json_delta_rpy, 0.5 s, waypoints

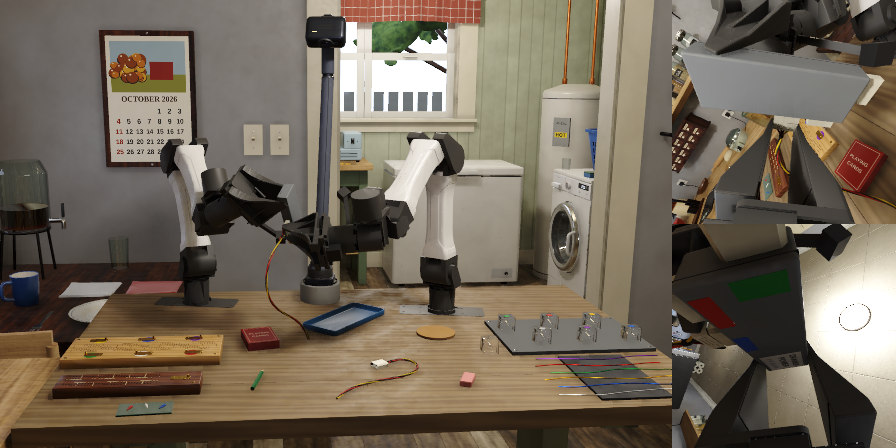R 291 -34 301, 49 75 44, -81 22 54, 44. L 305 -26 236, -1 -99 -12, -46 12 -88, 22. Camera 1764 222 537, -98 -10 -19, -10 99 0

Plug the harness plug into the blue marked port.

{"right": {"position": {"x": 0.2, "y": 0.2, "z": -0.5}, "rotation": {"roll": -0.4, "pitch": -0.6, "yaw": -0.2}, "grip": 0.46}, "left": {"position": {"x": 0.1, "y": 0.0, "z": -0.6}, "rotation": {"roll": 0.4, "pitch": 1.9, "yaw": 0.1}, "grip": 0.17}}
